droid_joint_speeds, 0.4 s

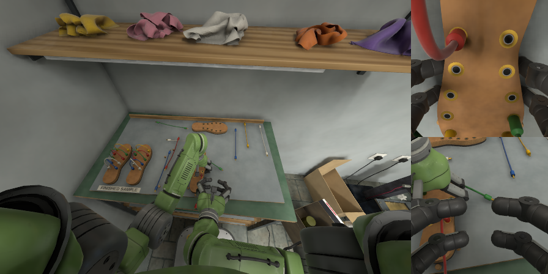R joints -86 -63 70 102 72 128 -60, 311 -19 171, 86 -11 -50, -14 -99 0, 21, tips 19 -18 131, 18 19 131, -18 19 131, -18 -19 131. L joints -21 -25 69 63 130 134 63, 434 62 28, 2 0 -100, -3 100 0, 61, tips 19 40 143, 18 -37 136, -18 -45 145, -18 49 147. Torso joints 708. Base. Camera 107 5 729, 62 4 -78, 6 -100 0

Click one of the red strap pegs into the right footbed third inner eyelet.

[0.00, 0.00, 0.00, 0.00, 0.00, 0.00, 0.00, 0.83, 0.000, 0.000, 0.000, 0.000, 0.000, 0.000, 0.000, 0.000, 0.000, 0.000, 0.000, 0.000, 0.00, 0.00, 0.00, 0.00, 0.00, 0.00, 0.00, 0.64, 0.000, 0.000, 0.000, 0.000, 0.000, 0.000, 0.000, 0.000, 0.000, 0.000, 0.000, 0.000, 0.000, 0.000, 0.000, 0.000]
